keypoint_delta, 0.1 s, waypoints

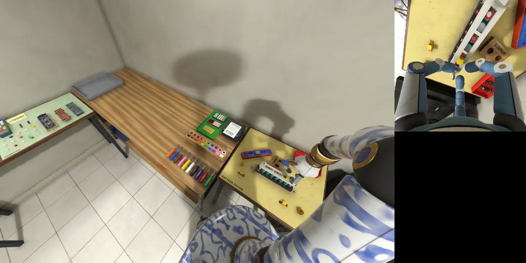R 444 608 230, 0 100 0, 60 0 80, 22, tips 0 -19 132, 16 9 132, -17 9 132. Base. Camera 1505, 0 77 63, 100 0 0

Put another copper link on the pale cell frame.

R495475474496499495502500502t500500500i500500500m500500500 B500501500
